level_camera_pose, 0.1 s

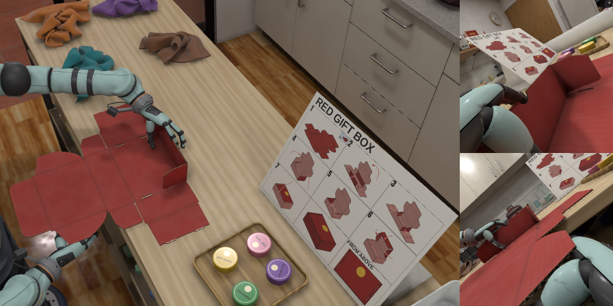R -379 1061 733, -11 6 99, 99 1 11, 53, tips 12 7 104, 18 72 105, 4 72 105. L -172 1018 964, 19 88 -44, -87 36 35, 75, tips 14 3 103, 17 -80 107, 4 -90 105. Base. Camera 1897, 0 74 68, 100 0 0
R405765433489506599599501511053t500500500i500500500m500500500 L457755491519588456413536535075t500500500i500500500m500500500 B500500500

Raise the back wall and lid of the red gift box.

R405758434490506599600501510053m500501500 L457757491520587455414538535077t490502499i501500500
